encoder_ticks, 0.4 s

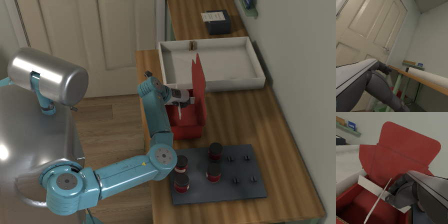R joints 88 -5 -75 81 29 -88 99, 589 127 916, 16 31 -94, 96 -26 7, 0, tips 16 39 124, 22 53 125, 5 52 126. L joints -51 21 20 96 35 53 68, 229 480 748, 95 -25 -21, -32 -85 -42, 96, tips 15 12 123, 21 -106 124, 4 -106 125. Torso joints 205. Base. Camera 138 -880 2049, 25 63 -73, 93 -36 1
3048,1993,1192,2971,2379,1042,3172,0,16,39,124,22,53,125,5,52,126,1473,2289,2270,3135,2448,2653,2819,96,15,12,123,21,-106,124,4,-106,125,205,0,0,2048

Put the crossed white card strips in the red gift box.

3062,2021,1091,2958,2416,1143,3211,0,16,52,120,20,46,122,5,48,123,1473,2289,2271,3135,2448,2653,2819,96,15,12,123,21,-106,124,4,-106,125,204,0,0,2048
